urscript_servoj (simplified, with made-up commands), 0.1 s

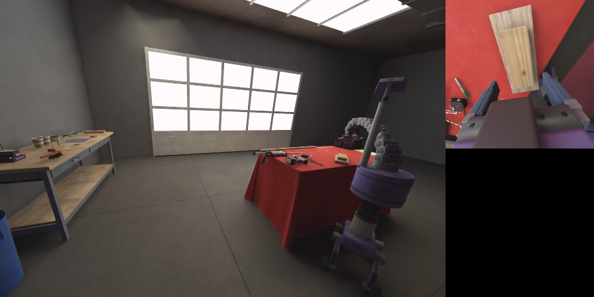R joints -32 19 2 10 -2 28 24, 599 314 210, 0 0 -100, 8 -100 0, 94. Torso joints 172. Base. Camera -1811 258 624, 72 64 -28, 67 -74 5
servoj([-0.5554, 0.3252, 0.0367, 0.1704, -0.0422, 0.4950, 0.4194])
rq_move(0)
set_torso([0.172])
set_base([0.000, 0.000, 0.0000])

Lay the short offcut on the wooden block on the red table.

halt
